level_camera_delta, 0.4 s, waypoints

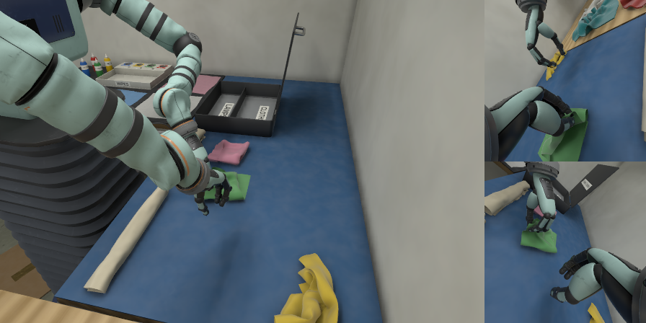R -64 425 437, 0 100 0, 62 0 78, 26, tips 13 20 105, 18 59 106, 3 58 105. L -114 468 583, 1 100 -2, -71 2 71, 0, tips 13 -36 102, 18 -47 104, 3 -48 104. Base. Camera 527, 0 58 81, 100 0 0

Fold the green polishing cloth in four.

R500500500t500500500m500500500 L531484516503511503500t501494498i499506498m500502499 B500500500
